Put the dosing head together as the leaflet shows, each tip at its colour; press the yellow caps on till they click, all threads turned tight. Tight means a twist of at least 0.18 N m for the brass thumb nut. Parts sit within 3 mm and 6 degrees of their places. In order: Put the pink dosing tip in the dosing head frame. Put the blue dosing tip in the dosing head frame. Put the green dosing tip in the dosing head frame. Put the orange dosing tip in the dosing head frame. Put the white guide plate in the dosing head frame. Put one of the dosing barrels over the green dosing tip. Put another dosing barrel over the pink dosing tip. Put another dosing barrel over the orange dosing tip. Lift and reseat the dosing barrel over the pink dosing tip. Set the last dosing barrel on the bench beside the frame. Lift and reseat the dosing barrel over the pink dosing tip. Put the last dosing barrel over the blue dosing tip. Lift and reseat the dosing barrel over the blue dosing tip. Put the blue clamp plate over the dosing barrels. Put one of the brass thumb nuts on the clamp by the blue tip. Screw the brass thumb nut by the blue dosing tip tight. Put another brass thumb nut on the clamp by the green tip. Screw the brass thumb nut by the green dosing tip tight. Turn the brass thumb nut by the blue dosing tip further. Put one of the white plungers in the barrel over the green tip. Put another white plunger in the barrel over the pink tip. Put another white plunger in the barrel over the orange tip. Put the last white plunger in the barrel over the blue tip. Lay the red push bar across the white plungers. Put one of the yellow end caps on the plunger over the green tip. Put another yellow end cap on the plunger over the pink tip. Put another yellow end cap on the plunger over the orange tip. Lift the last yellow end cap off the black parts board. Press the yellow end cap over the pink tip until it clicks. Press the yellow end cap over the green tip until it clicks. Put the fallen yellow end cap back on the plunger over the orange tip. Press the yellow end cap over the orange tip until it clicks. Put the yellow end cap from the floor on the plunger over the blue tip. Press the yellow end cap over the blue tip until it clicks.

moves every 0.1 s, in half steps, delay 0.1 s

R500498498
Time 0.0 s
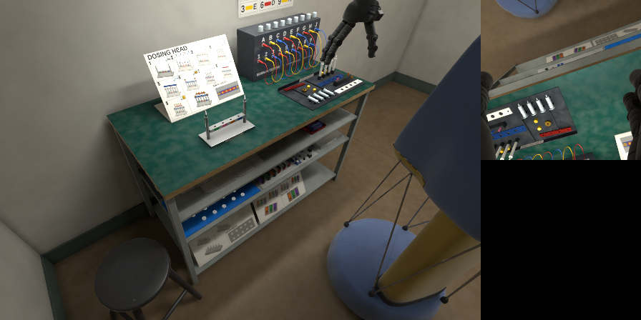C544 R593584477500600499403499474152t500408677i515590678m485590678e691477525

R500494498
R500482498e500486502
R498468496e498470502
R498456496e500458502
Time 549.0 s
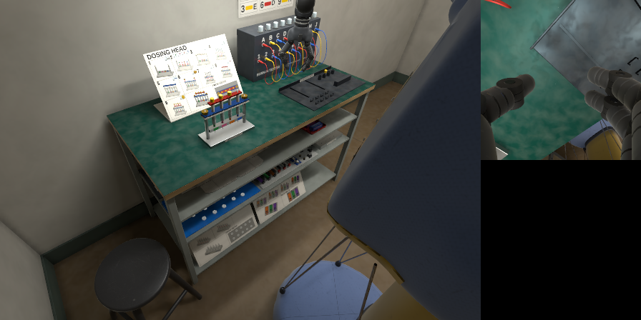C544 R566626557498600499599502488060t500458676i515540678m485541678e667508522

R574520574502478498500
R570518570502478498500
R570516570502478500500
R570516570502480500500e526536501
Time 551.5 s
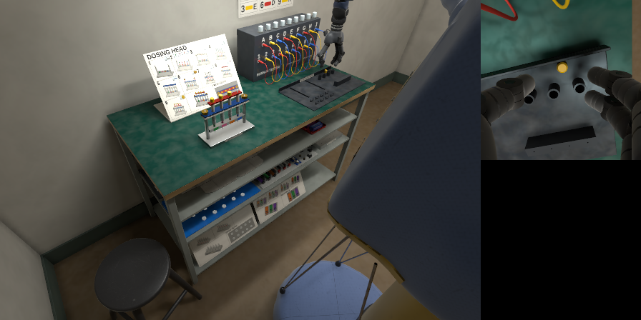C544 R623648616500600500593500538060t500458676i515540678m485541678e675527524

hold
Rt500522500i500482500m500516500
hold
hold
hold
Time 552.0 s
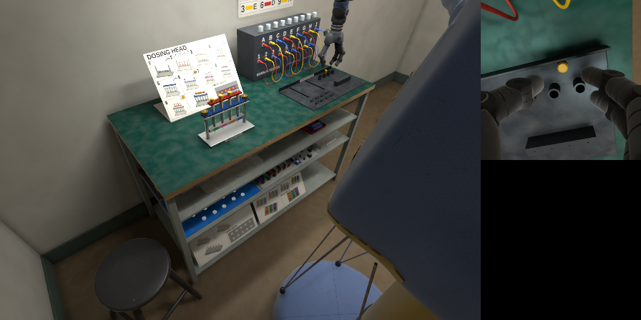C544 R623648616500600500593500538041t500476677i515526679m485554678e675527524

hold
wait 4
R500498496
R500502496
R500506498
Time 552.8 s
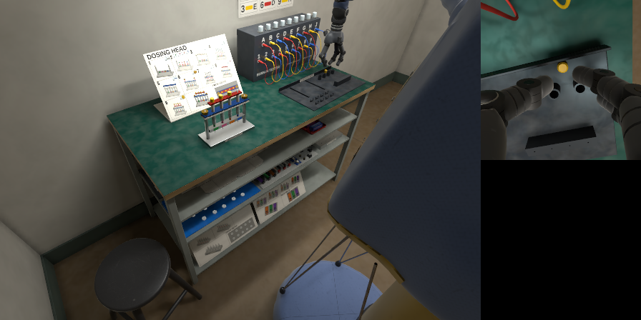C544 R623649616500600500593500538037t500480676i515522678m485556678e675527525

R500508498
R502508496
R502508496e490518505
R500506496e492524506
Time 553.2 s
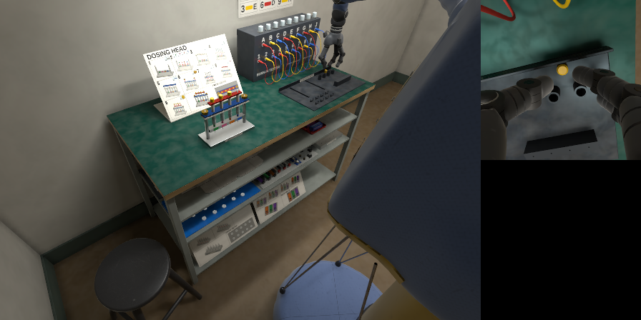C544 R623651616500600500593500538037t500480676i515522678m485556678e675529525

R500506496
R500508496
R500508496
R500506498
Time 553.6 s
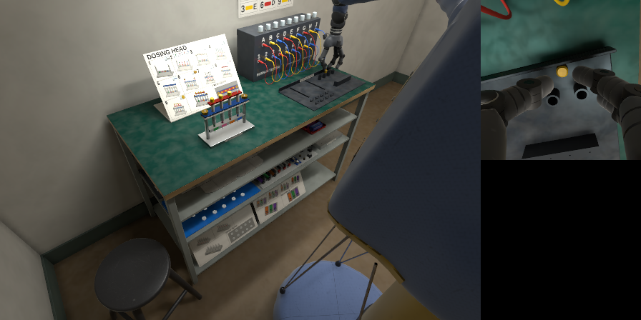C544 R623654616500600500593500538037t500480676i515522678m485556678e675531525

R500506498
R500506496
R500508496
R500508496
